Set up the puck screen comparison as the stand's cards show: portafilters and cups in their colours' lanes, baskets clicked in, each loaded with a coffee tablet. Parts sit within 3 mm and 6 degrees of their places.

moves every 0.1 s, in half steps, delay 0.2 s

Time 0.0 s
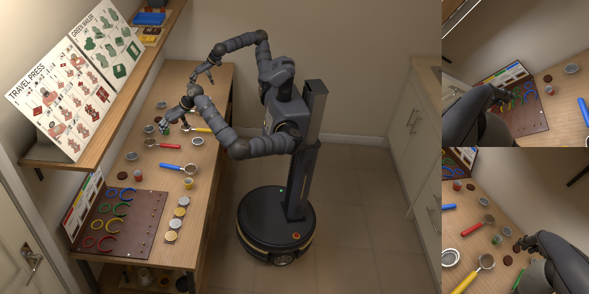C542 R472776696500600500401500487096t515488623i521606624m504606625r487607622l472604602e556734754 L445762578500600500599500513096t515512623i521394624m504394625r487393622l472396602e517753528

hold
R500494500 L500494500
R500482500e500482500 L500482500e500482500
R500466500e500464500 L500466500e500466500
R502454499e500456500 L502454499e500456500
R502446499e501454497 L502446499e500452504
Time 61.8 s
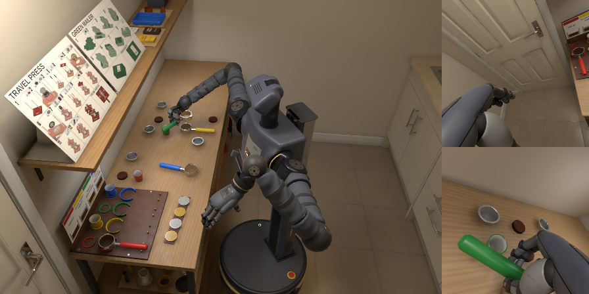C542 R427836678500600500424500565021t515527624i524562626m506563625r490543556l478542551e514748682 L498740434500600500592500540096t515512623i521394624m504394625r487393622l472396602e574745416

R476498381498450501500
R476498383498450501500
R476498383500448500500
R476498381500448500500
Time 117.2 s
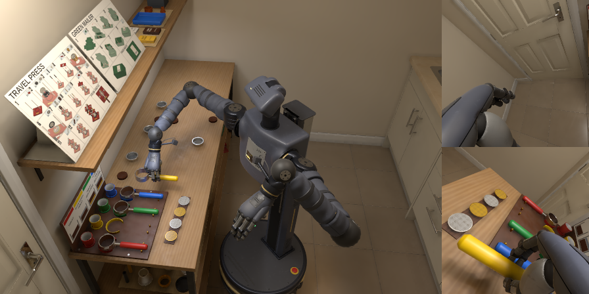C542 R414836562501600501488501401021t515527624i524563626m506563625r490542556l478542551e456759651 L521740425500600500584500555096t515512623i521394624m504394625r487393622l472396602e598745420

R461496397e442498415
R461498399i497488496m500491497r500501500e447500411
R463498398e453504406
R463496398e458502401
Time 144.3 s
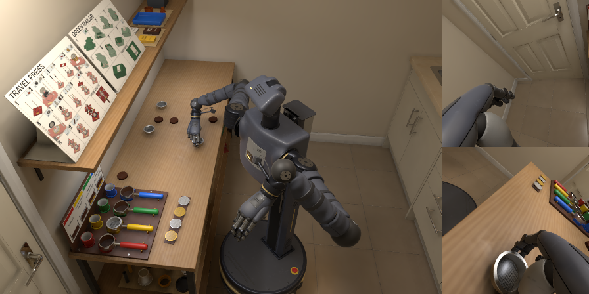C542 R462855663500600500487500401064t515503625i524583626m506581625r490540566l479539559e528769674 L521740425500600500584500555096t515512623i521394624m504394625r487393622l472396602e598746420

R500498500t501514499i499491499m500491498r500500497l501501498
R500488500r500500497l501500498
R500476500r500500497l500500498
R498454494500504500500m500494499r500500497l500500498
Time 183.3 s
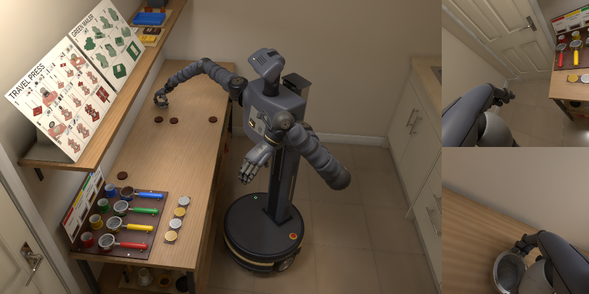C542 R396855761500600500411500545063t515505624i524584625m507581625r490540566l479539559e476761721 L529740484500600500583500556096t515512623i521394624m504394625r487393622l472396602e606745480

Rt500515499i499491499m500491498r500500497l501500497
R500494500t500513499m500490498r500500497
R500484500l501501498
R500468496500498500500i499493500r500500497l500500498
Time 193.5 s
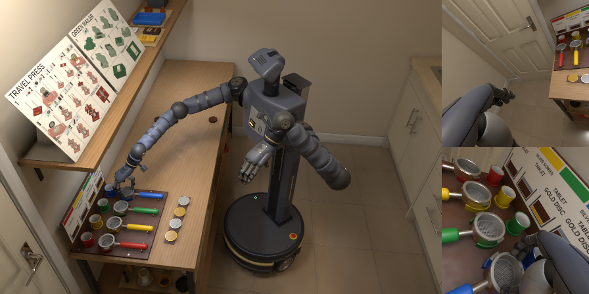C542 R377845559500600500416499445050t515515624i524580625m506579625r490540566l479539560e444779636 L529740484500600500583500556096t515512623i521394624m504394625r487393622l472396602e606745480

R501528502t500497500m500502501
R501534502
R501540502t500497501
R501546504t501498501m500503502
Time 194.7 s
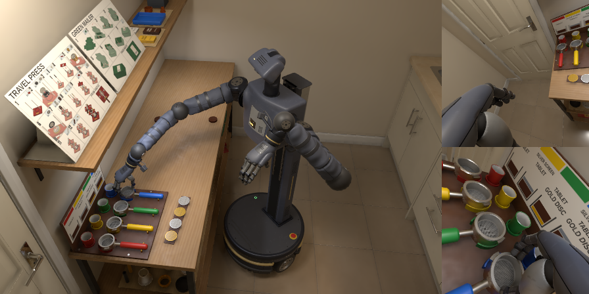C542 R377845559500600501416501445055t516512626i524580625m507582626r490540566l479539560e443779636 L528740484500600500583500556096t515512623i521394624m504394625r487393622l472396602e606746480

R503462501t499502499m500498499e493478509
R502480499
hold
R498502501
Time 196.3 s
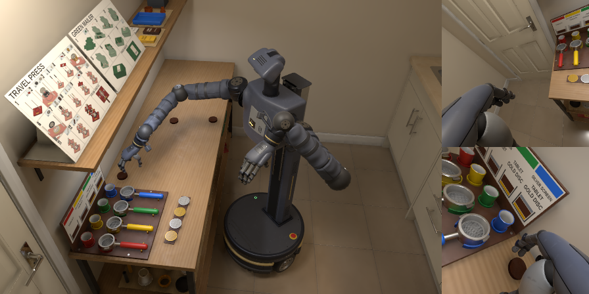C542 R381837595499600500408499460069t515505625i524588625m507589626r490540566l479539560e443773674 L529740484500600500583500556096t515512623i521394624m504394625r487393622l472396602e606746480

R512500605500516500500
R510500605500518500500
R510500605499518498500
R510500605501516497500
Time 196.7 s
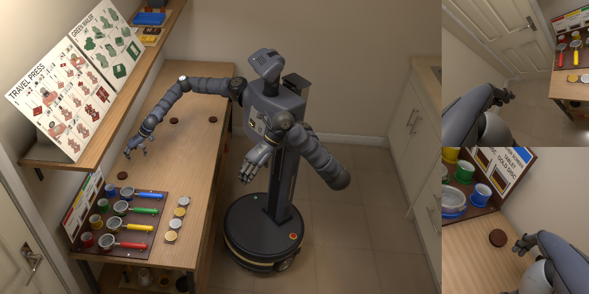C542 R384837621500600500403500474069t515505625i524588625m507589626r490540566l479539560e449770691 L529740484500600500583500556096t515512623i521394624m504394625r487393622l472396602e606746480

R510500605502516499500
R510500605500518500500
R510500605500518500500
R510500605500516500500
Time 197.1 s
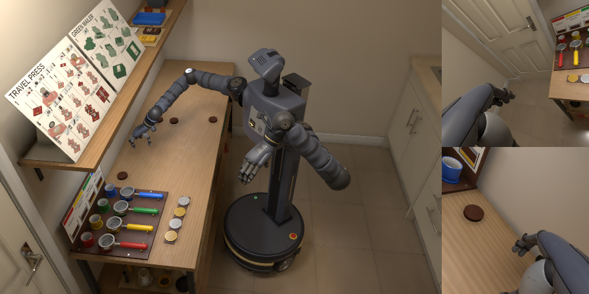C542 R386837641500600500401500485069t515505625i524588625m507589626r490540566l479539560e459766705 L529740484500600500583500556096t515512623i521394624m504394625r487393622l472396602e606746480

R510500605500516500500
R512500605500518500500
R512500605502518499500
R510500605502518499500
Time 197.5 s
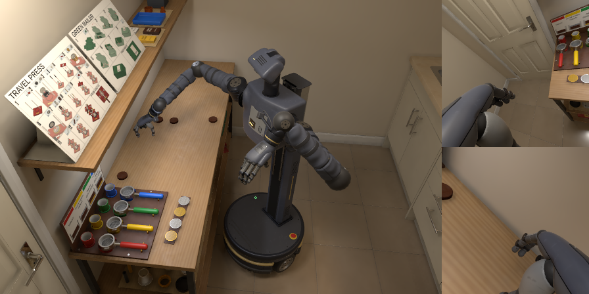C542 R388837664499600500400499498069t515505625i524588625m507589626r490540566l479539560e469761716 L529740484500600500583500556096t515512623i521394624m504394625r487393622l472396602e606746480

R510500605500516500500
R510500605500516500500
R510500605500516500500
R510500605500516500500e536486522
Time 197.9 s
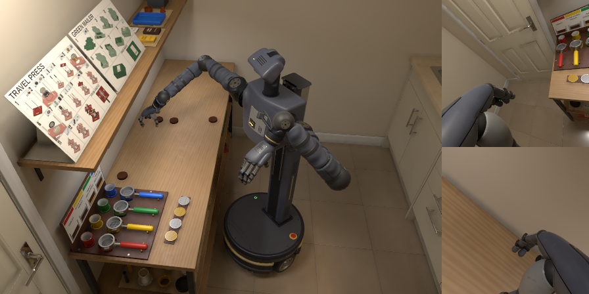C542 R390837686500600500401500511069t515505625i524588625m507589626r490540566l479539560e478756723 L529740484500600500583500556096t515512623i521394624m504394625r487393622l472396602e606746480

R512502605500516500500
R511506603500516500500
R511518601500514500500
R508524587500512500500
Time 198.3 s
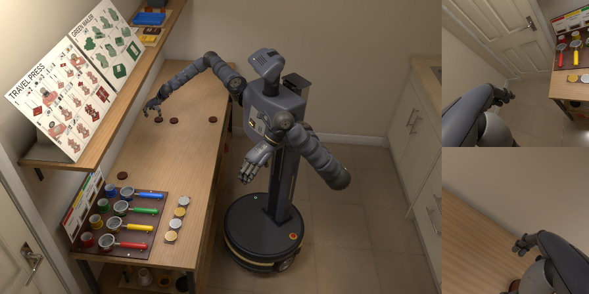C542 R393838712500600500403500524069t515505625i524588625m507589626r490540566l479539560e485752727 L529740484500600500583500556096t515512623i521394624m504394625r487393622l472396602e606745480

R506530560502508499500
R503532531502504499500
R502520510500502500500
R501506502
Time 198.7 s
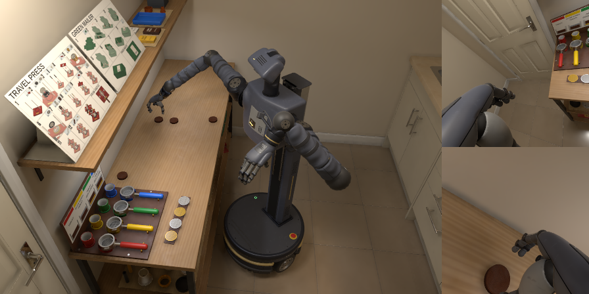C542 R394844723500600500404500529069t515505625i524588625m507589626r490540566l479539560e485752726 L529740484500600500583500556096t515512623i521394624m504394625r487393622l472396602e606745480

hold
hold
hold
hold
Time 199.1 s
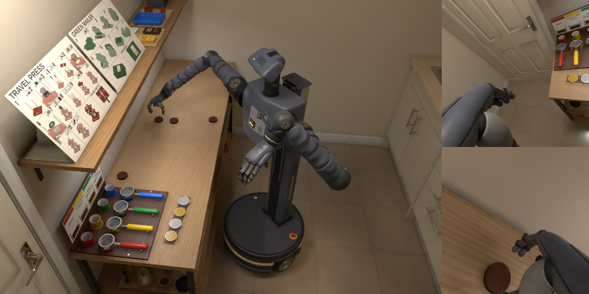C542 R395845723500600500404500529069t515505625i524588625m507589626r490540566l479539560e485752726 L529740484500600500583500556096t515512623i521394624m504394625r487393622l472396602e606745480

R499500498
hold
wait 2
R502516499
R502536499
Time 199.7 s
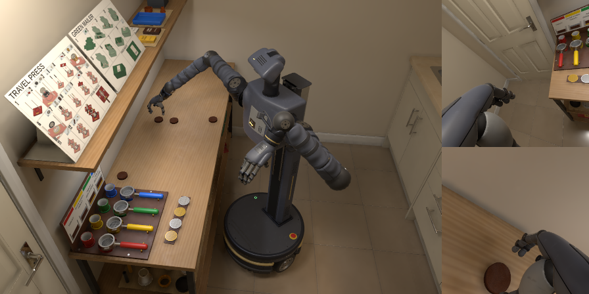C542 R394845723500600500404500529069t515505625i524588625m507589626r490540566l479539560e484753726 L529740484500600500583500556096t515512623i521394624m504394625r487393622l472396602e606745480

R502548499
R500550500
R500540500
R500524500
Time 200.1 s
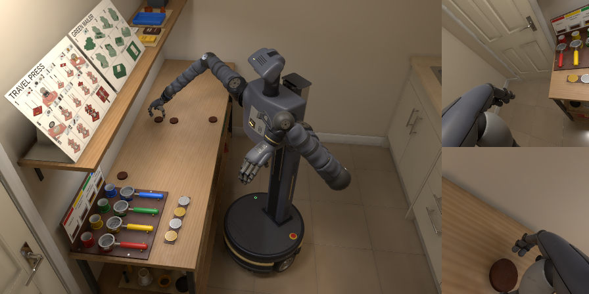C542 R395854723500600500404500529069t515505625i524588625m507589626r490540566l479539560e480755724 L529740484500600500583500556096t515512623i521394624m504394625r487393622l472396602e606745480

R500510500
hold
hold
hold
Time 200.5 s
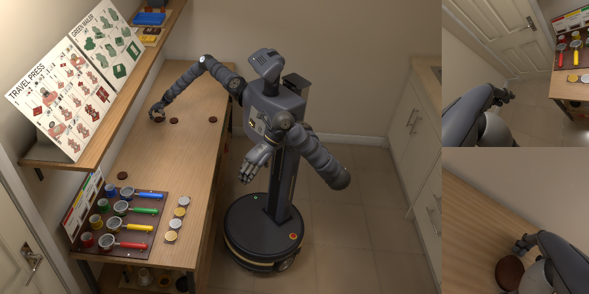C542 R395857723500600500404500529069t515505625i524588625m507589626r490540566l479539560e478757723 L529740484500600500583500556096t515512623i521394624m504394625r487393622l472396602e606745480

Rt500505500i500494500m500495500
hold
Ri500494500m500495500
Rt500504500i500495500m500495500
Rt500504500i500495500m500495500
Rt500504500i500495500m500495500
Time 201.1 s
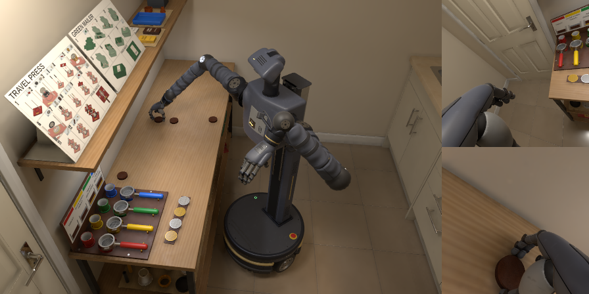C542 R395857723500600500404500529059t515509625i524582625m507584626r490540566l479539560e478757723 L529740484500600500583500556096t515512623i521394624m504394625r487393622l472396602e606745480

Rt500499500i500499500m500494500
Rm500499500
Rt500505500i500498500m500498499r500500499l500500499
Rt500512499i500496500m500498499r500500497l500500498
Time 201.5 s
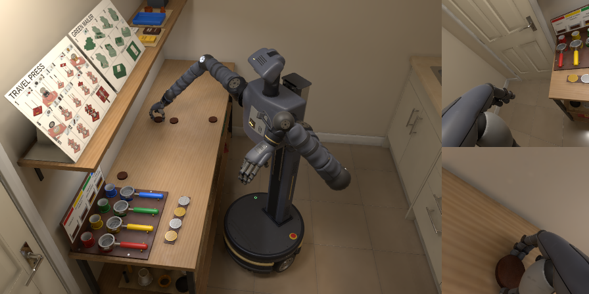C542 R395857723500600500404500529054t515509625i524579625m507578626r490540566l479539560e478757723 L529740484500600500583500556096t515512623i521394624m504394625r487393622l472396602e606745480

Rt501514499i500495500m500495499l501500497
Rt501512499r500500497
R500494500t501512499i499492499m499492499r500500497l501501497
R500484500r500500497
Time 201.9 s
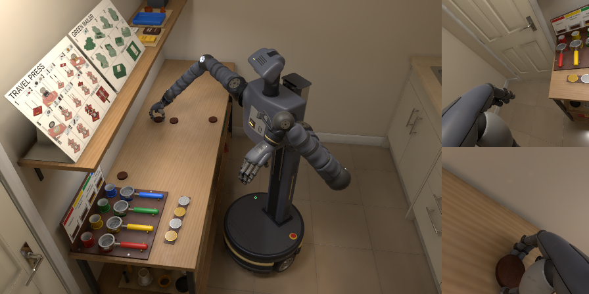C542 R395857723500600500404500529051t515513624i524578626m507579626r490540563l479539557e478757723 L529740484500600500583500556096t515512623i521394624m504394625r487393622l472396602e606745480

R502466499r500500497l501500498
R503444501i499493499m500494498r500500497l500500498
R505424502
R511410502r500501497l500500498e552472523
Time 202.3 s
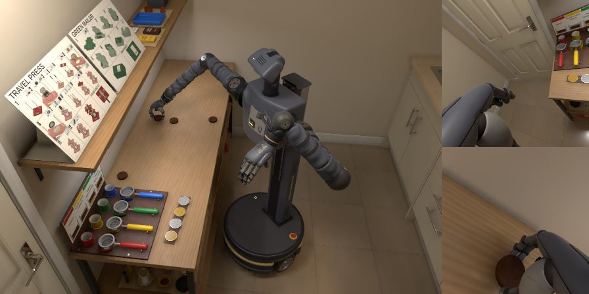C542 R395850723500600500404500529051t515512625i524577625m506578626r490540560l479539554e482754725 L528740484500600500583500556096t515512623i521394624m504394625r487393622l472396602e606745480

R520426503e551478521
R529462504l500501498
R527490504
Rr499501499
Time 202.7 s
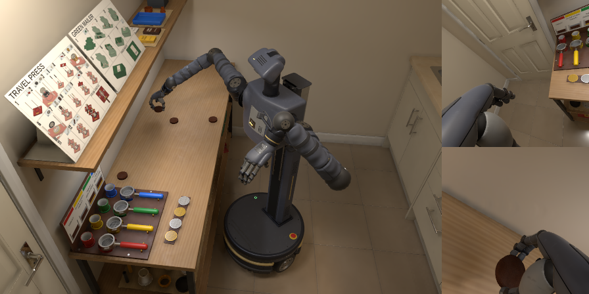C542 R399836724500600500404500529051t515512625i524577625m506578625r490541557l479540552e492749729 L529740484500600500583500556096t515512623i521394624m504394625r487393622l472396602e606745480

hold
Rt500513498r500501499l500501499
hold
B500500502
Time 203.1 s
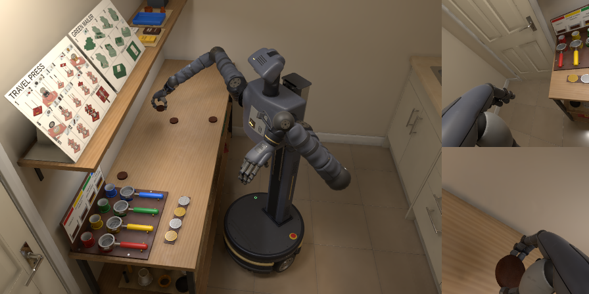C542 R401836724500600500404500529051t515512625i524577625m506578625r490542556l478541551e493748730 L528740484500600500583500556096t515512623i521394624m504394625r487393622l472396602e606745480

B500500510
B500500521
R500500496 L502500499 B500500533
B500500543
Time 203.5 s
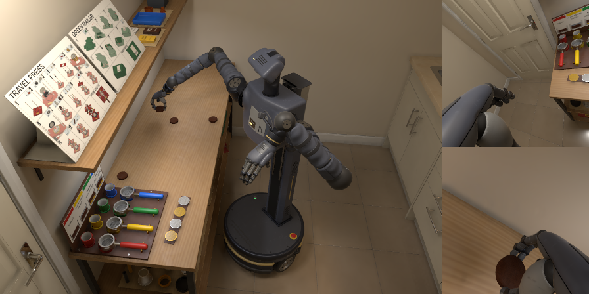C542 R397836719500600500404500526051t515512624i524577625m506578625r490542556l478541551e490748727 L532740483500600500582500558096t515512623i521394624m504394625r487393622l472396602e610745481

R499498496500498500500 L504500499 B500500552
R499498498 B500500559
L502500499 B500500566
B500500572
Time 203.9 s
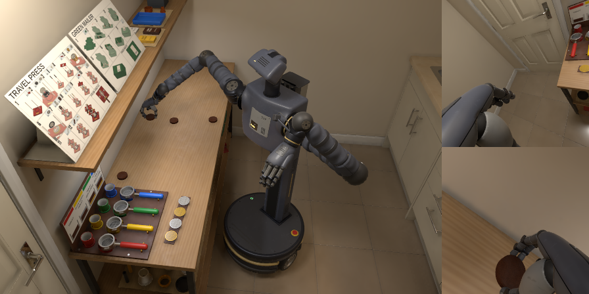C542 R382836687500600500400500508051t515512624i524577625m506578625r490542556l478541551e474748715 L556740479500600500570500571096t515512623i521394624m504394625r487393622l472396602e630745489

R499500498 L502500499 B500500576
B500500578
B500500579
B500500579
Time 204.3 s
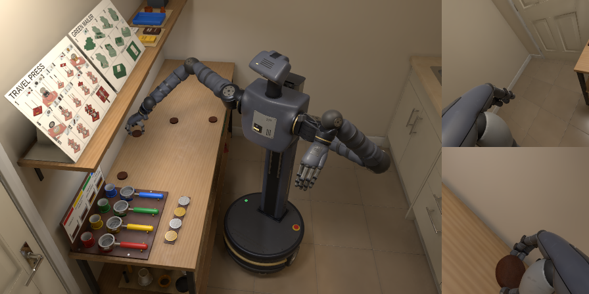C542 R371836649500600500401500488051t515512624i524577625m506578625r490542556l478541551e454748691 L584740480500600500554500584096t515512623i521394624m504394625r487393622l472396602e657746507

B500500577
B500500573
B500500567
B500500560
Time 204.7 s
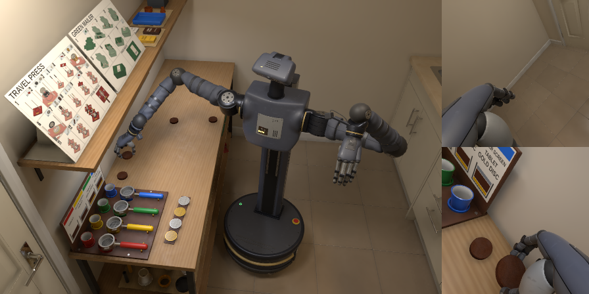C542 R369836602500600500406500466051t515512624i524577625m506578625r490542556l478541551e440748663 L615740487500600500534500594096t515512623i521394624m504394625r487393622l472396602e679746530

R501500502 B500500552
B500500544
R499500503 B500500534
R499500503 L497500499 B500500524
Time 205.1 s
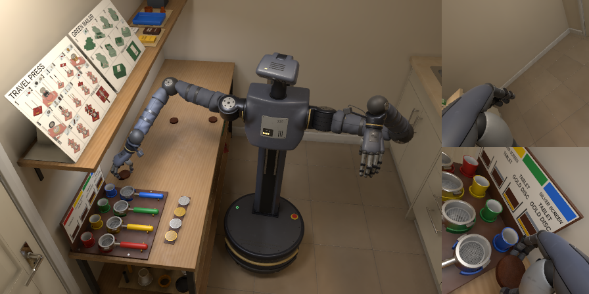C542 R374836571500600500413500451051t515512624i524577625m506578625r490542556l478541551e434748641 L635740497500600500518500598096t515512623i521394624m504394625r487393622l472396602e692746550

B500500512
R498500505 L497500499 B503500503
B513500500
B528500501
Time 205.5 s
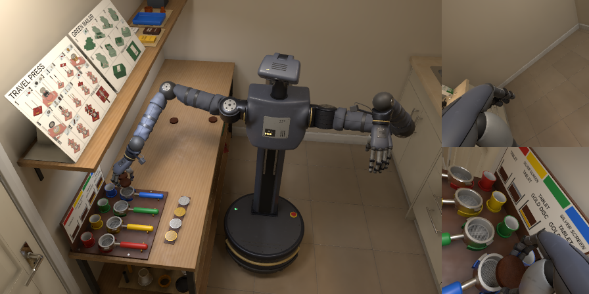C542 R376836562500600500415500447051t515512624i524577625m506578625r490542556l478541551e433748635 L640740499500600500513500599096t515512623i521394624m504394625r487393622l472396602e694746555

R501502491 B542500502
B551500503
B557500503
B560500503
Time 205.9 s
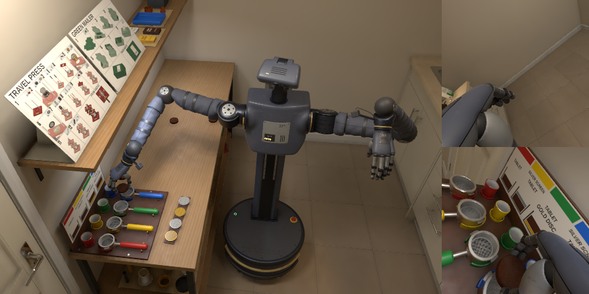C542 R374836545500600500416500446051t515512624i524577625m506578625r490542556l478541551e430748619 L639740484500600500513500599096t515512623i521394624m504394625r487393622l472396602e692745539

B558500503
B552500504
B543500503
B532500502
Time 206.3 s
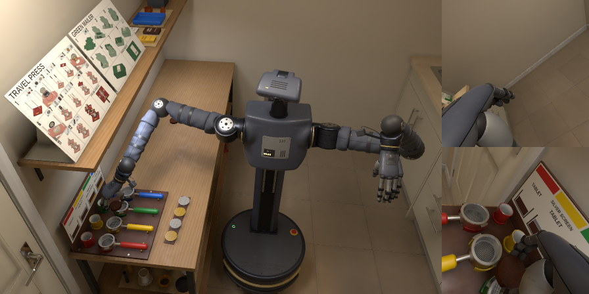C542 R371836518500600500416500446051t515512624i524577625m506578625r490542556l478541551e427748593 L636740459500600500512500599096t515512623i521394624m504394625r487393622l472396602e690745516

B517500501
hold
hold
hold
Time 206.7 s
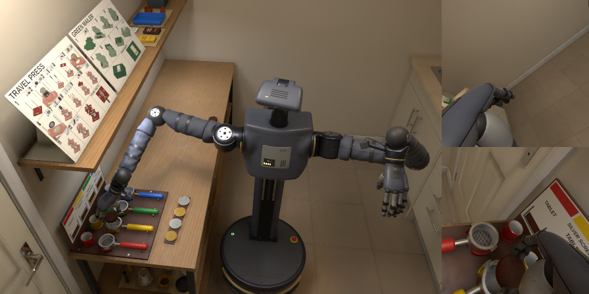C542 R370836508500600500416500445051t515512624i524577625m506578625r490542556l478541551e426748583 L636741450500600501512499599096t515512623i521394624m504394625r487393622l472396602e689745508

hold
hold
hold
Rt500513499m501495499r499501500
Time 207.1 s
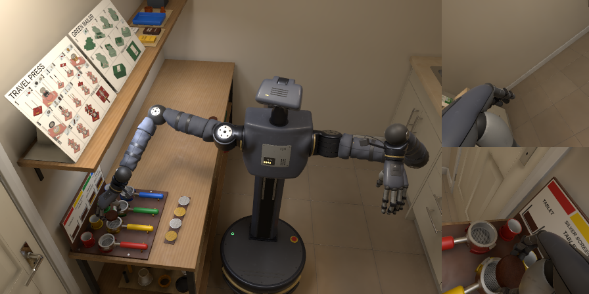C542 R370836509500600500416500445051t515512624i524577625m506578625r490542556l478541551e426748584 L636740451500600500512500599096t515512623i521394624m504394625r487393622l472396602e689745508

hold
hold
L499500498
R501506497
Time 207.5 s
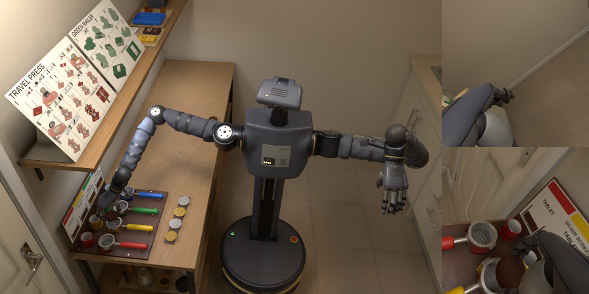C542 R370836509500600500416500445051t514512624i524577625m507578625r490543556l478541551e426748584 L636740451500600500512500599096t515512623i521394624m504394625r487393622l472396602e689745508

R501516497
R501526497
R500528496
R500522496
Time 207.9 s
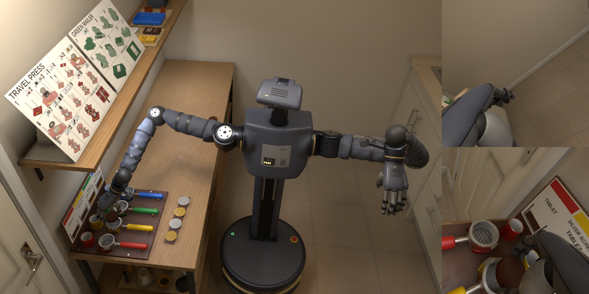C542 R371839509500600500416500445051t514512624i524577625m507578625r489543556l478541551e425749582 L636740451500600500512500599096t515512623i521394624m504394625r487393622l472396602e689745508

Rt502513499
hold
R500498500
hold
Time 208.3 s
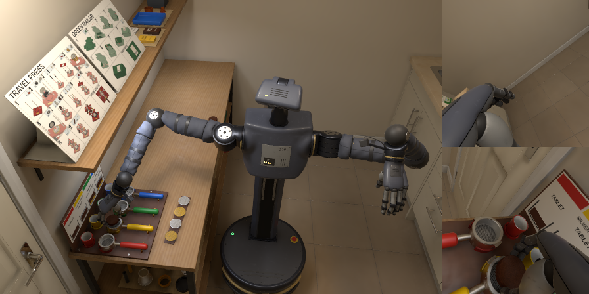C542 R371842508500600500416500445051t515512624i524577625m507578625r489543556l478541551e425750580 L636740451500600500512500599096t515512623i521394624m504394625r487393622l472396602e689745508

R500504500
R503512501
R503518503
R501518502
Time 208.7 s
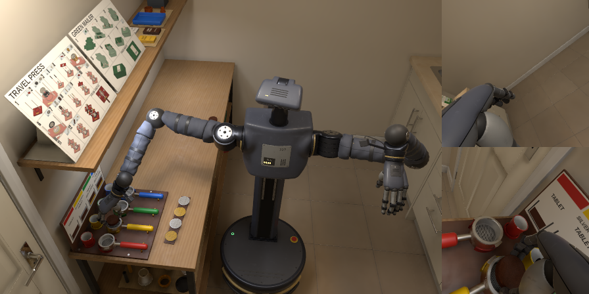C542 R371843508500600500416500445051t515512624i524577625m507578625r489543556l478541551e425750580 L636740451500600500512500599096t515512623i521394624m504394625r487393622l472396602e689745508

R500512500
R500504500
hold
hold
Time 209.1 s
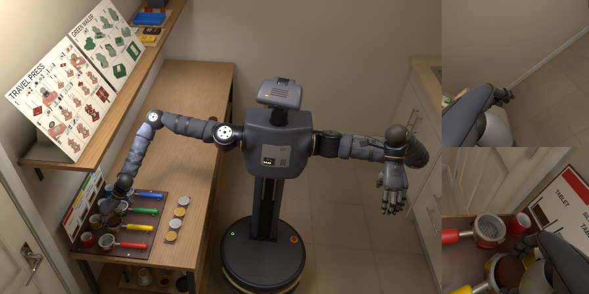C542 R371845509500600500416500445051t515512624i524577625m507578625r489543556l478541551e424751579 L636740451500600500512500599096t515512623i521394624m504394625r487393622l472396602e689745508

Rt501510499i499495499m500496499 L500500500
Rt500503500i500498500m500499500
Rt500499500i500501500m500501500
Rt500498500i500502500m500502500
Rt500497500i500504500m500504500
Rt500496500i500505500m500505500
